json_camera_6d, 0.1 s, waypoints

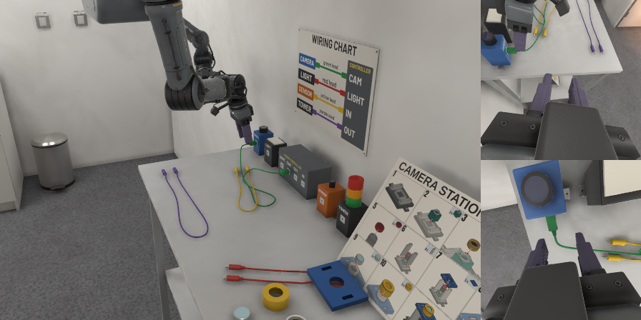R 19 -87 1623, 21 85 48, 37 39 -84, 47. L -131 -240 1717, 12 86 -50, -99 7 -12, 30. Base. Camera 685, -1 -91 -42
{"right": {"position": [0.019, -0.087, 1.623], "rotation": [0.907, -0.354, 0.230, 0.366, 0.390, -0.845], "gripper": 0.047}, "left": {"position": [-0.131, -0.240, 1.717], "rotation": [0.067, -0.511, -0.857, -0.991, 0.067, -0.117], "gripper": 0.030}, "base": [0.000, 0.000, 0.000]}

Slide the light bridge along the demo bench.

{"right": {"position": [0.017, -0.080, 1.541], "rotation": [0.900, -0.367, 0.236, 0.379, 0.389, -0.840], "gripper": 0.060}, "left": {"position": [-0.131, -0.240, 1.716], "rotation": [0.061, -0.514, -0.855, -0.992, 0.067, -0.111], "gripper": 0.030}, "base": [0.000, 0.000, 0.001]}
